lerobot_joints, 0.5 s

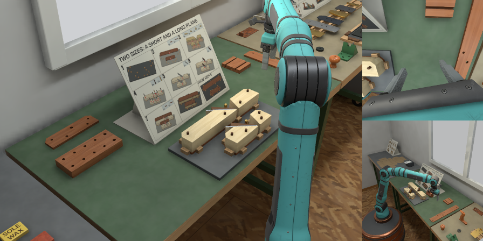R joints 82 15 82 0 83 113, 162 -744 956, 0 0 -100, -26 -97 -1, 84. Base. Camera 183 705 1730, 17 -79 -60, -98 -21 -1
{"j1.pos": 82.4, "j2.pos": 15.1, "j3.pos": 81.7, "j4.pos": 0.4, "j5.pos": 83.3, "j6.pos": 112.6, "grip.pos": 76, "forward.pos": 0.0, "left.pos": 0.0, "turn_left.pos": 0.0}

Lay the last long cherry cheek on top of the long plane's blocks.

{"j1.pos": 87.7, "j2.pos": 26.2, "j3.pos": 66.5, "j4.pos": 0.3, "j5.pos": 87.0, "j6.pos": 119.9, "grip.pos": 76, "forward.pos": 0.0, "left.pos": 0.0, "turn_left.pos": 0.0}
